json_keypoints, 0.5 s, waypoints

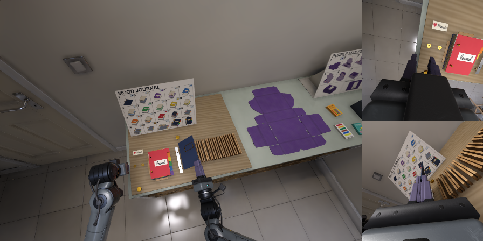R 383 -81 935, 98 21 -2, 13 -69 -71, 2. L 355 279 946, 25 5 -97, 21 -98 0, 30. Base. Head 0 62. Camera 224 0 1689, 47 0 -88, 0 -100 0
{"right": {"points": [265.2, -106.4, 937.7, 381.2, -73.9, 943.0, 384.0, -89.0, 927.5]}, "left": {"points": [324.7, 272.6, 1062.4, 359.9, 254.2, 946.4, 349.4, 303.2, 946.3]}, "base": [0.0, 0.0, 0.000], "head": [-0.002, 1.084]}

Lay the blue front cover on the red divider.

{"right": {"points": [232.6, 11.7, 917.9, 349.7, 39.4, 923.5, 349.9, 34.8, 903.6]}, "left": {"points": [324.6, 272.6, 1062.4, 359.8, 254.2, 946.4, 349.3, 303.2, 946.3]}, "base": [0.0, 0.1, 0.000]}
